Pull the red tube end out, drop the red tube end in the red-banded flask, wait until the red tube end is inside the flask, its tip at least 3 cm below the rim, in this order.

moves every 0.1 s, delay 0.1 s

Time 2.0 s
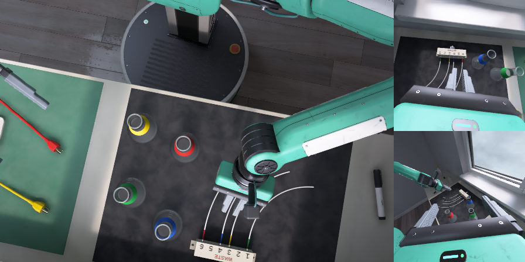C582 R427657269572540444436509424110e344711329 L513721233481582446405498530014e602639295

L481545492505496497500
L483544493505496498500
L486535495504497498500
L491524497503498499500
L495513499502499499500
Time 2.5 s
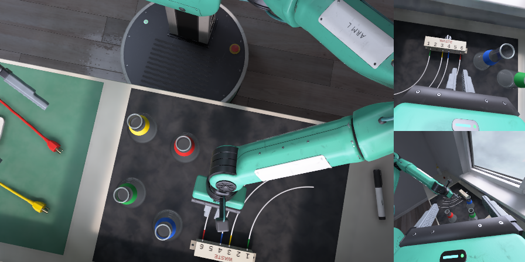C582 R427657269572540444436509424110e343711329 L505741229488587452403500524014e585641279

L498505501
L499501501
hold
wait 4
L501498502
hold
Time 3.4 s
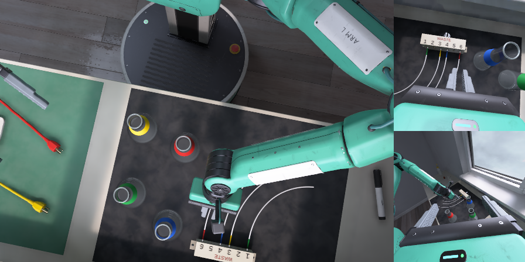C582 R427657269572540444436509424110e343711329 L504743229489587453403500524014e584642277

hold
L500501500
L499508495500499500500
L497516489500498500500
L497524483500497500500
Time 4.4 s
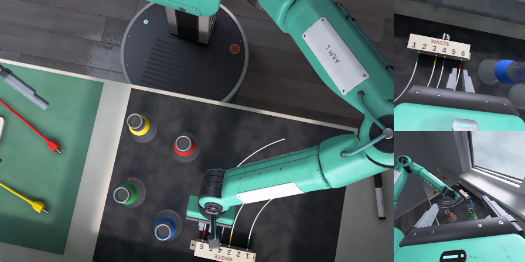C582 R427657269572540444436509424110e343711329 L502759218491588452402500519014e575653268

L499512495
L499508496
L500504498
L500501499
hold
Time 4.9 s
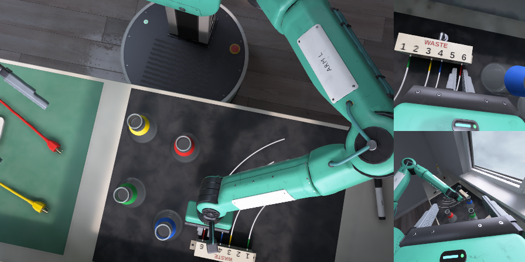C582 R427657269572540444436509424110e343711329 L502764215491587452402500519014e573656266

hold
L500499502500500500486
hold
L500499501
hold
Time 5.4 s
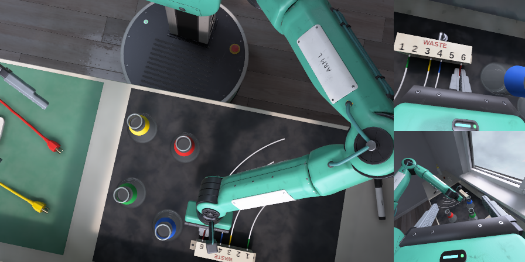C582 R427657269572540444436509424110e343711329 L501765215491587452402500519002e573656266

hold
hold
L502499506
L503499511
L504499516
R501499502 L505498518
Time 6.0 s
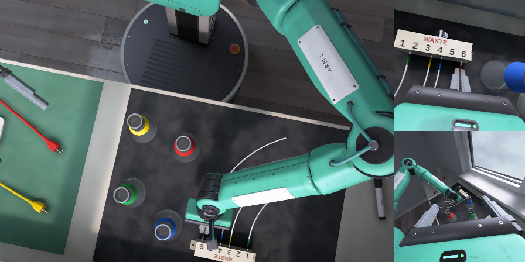C582 R427657269573540444436509424110e343711329 L502765218491587452402500519002e574656267

L505496518
L503493515501499500500
L501485512504499500500
L500475509507500499500
L499462509509500498500
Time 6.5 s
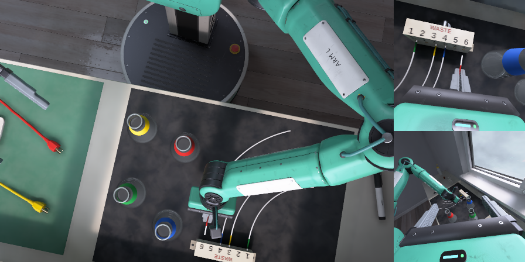C582 R427657269572540444436509424110e344711329 L503759225491590457402500518002e578651270

L499454509511499498500
L498447510512498498500
L498444511514498497500
L495445518516498497500e503482512
L493448525518497498500e501487509
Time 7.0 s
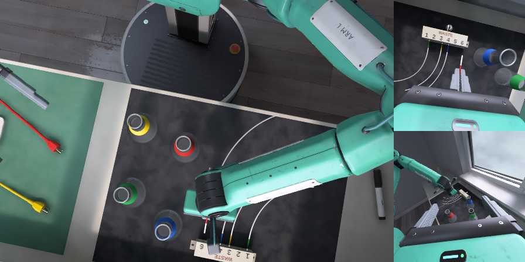C582 R427657269572540444436509424110e343711329 L502732231496597477401500516002e579636278

L490456533519495498500e496489505
L488463539520494498500e492490502
L486474544520494498500e489494499
L484481547520494498500e488496497
L484487549520494498500e488498495
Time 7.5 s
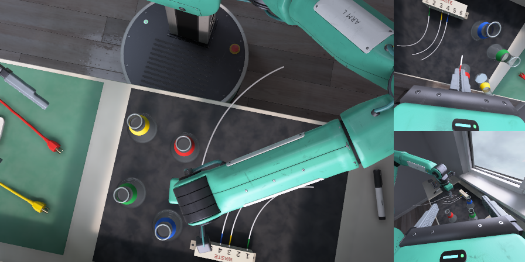C582 R427657269572540444436509424110e344711329 L496716251499599511400499506002e577631281

L485490547518494499500e489500494
L488493536514495499500e492502494
L492496525509496499500
L496498514505498500500
L498499507503499500500
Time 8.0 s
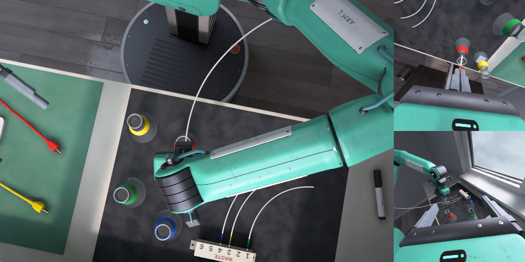C582 R427657269573540444436509424110e344711329 L490713267499595531400500498002e574631279

L500499503
hold
hold
hold
hold
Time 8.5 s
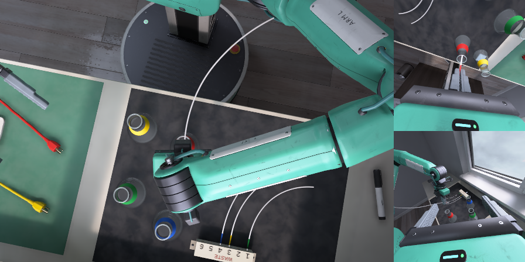C582 R427657269572540444436509424110e344711329 L490713267499594533400500498002e574631279

hold
hold
L500501504504499500500
L499504508509499500500
L499506510514499501500
L498506511517499501500
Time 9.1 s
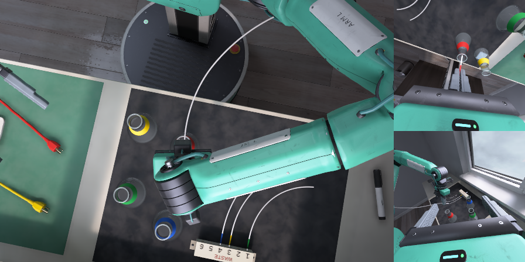C582 R427657269572540444436509424110e344711329 L490714269499591541400500497002e573634277

L499506512518499501500
L498506512518498501500
L498506512518498501500e496525485
L498506511518499501500
L499509511518499501500
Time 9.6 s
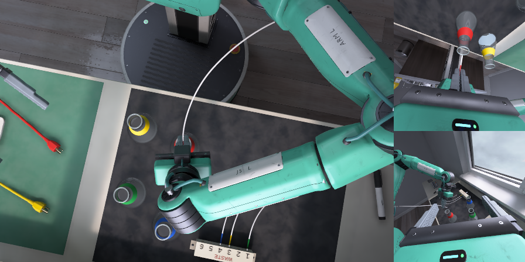C582 R427657269572540444436509424110e344711329 L489717275496574568400500494002e571645270

L499511509515499500500
L500514505509499500500
L500515501
L500516499
L500514499
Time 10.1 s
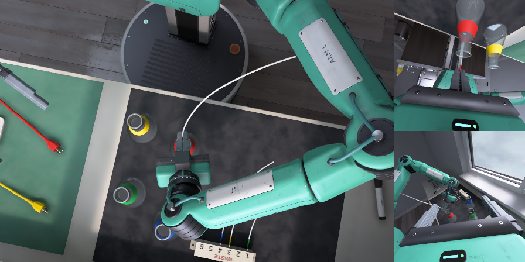C582 R427657269572540444436509424110e344711329 L488724277494560580400500493002e569652266

L500511499
L501508500
hold
hold
L500499501
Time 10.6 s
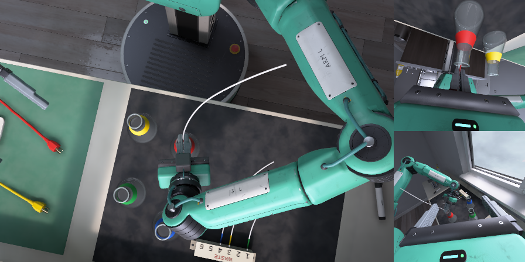C582 R427657269572540444436509424110e344711329 L488729276494561579400500493002e568653265

hold
hold
hold
hold
hold
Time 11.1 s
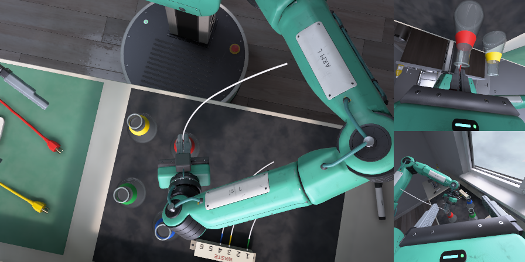C582 R427657269572540444436509424110e344711329 L488729276494561579400500493002e568653265

hold
L500499501500500500518
hold
hold
hold
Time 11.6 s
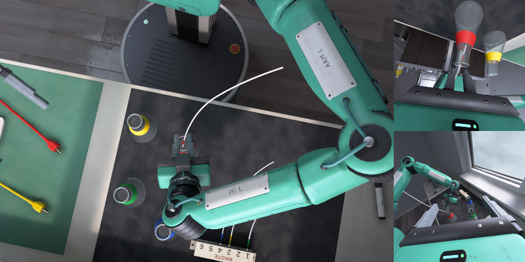C582 R427657269572540444436509424110e344711329 L488729276494561579400500493020e568653265

L501498499499500500500
L501492492495500500500e501498501
L502486484491500499540e502490504
L502480479486500499540
L502477478483500499537
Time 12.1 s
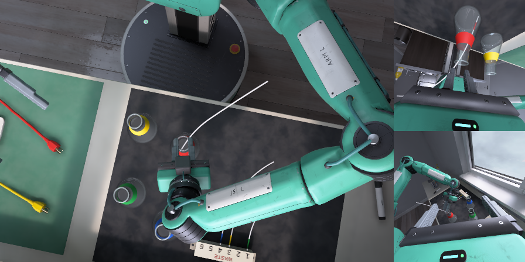C582 R427657269573540444436509424110e343711329 L489725271495567574400500493043e569649267

L501476480482500499500
L501477483482500499500
L501479486482500499500
L501481488484500499500
L501486491488500499500
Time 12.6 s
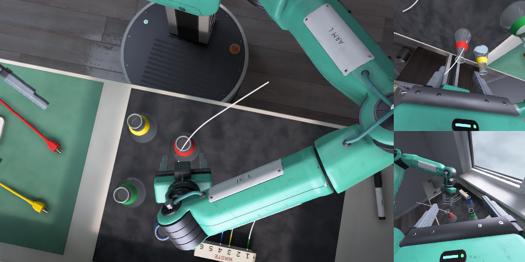C582 R427657269573540444436509424110e343711329 L489714261496587549400500493070e571636274

L501491495493500499500
hold
L500498500499500500500
hold
hold
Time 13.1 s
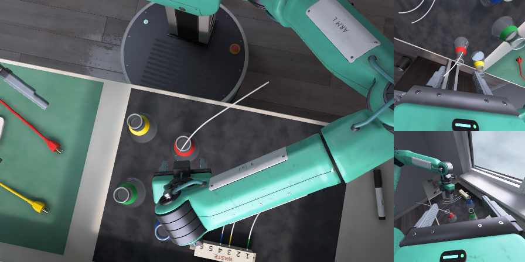C582 R427657269572540444436509424110e343711329 L489711259497591541400500493070e571633276

hold
hold
hold
hold
hold
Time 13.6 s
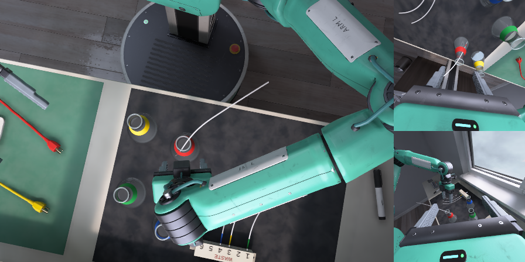C582 R427657269572540444436509424110e343711329 L489711259497591541400500493070e571633276

hold
hold
hold
hold
hold
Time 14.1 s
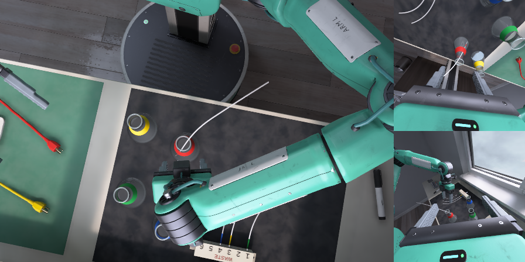C582 R427657269572540444436509424110e343711329 L489711259497591541400500493070e571633276

hold
hold
hold
hold
hold
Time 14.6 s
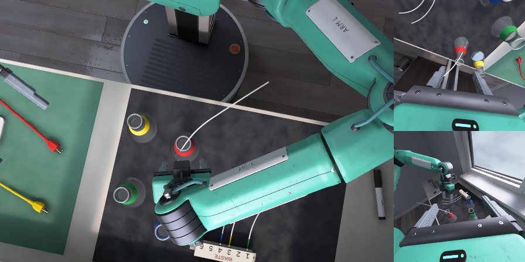C582 R427657269572540444436509424110e343711329 L489711259497591541400500493070e571633276

done
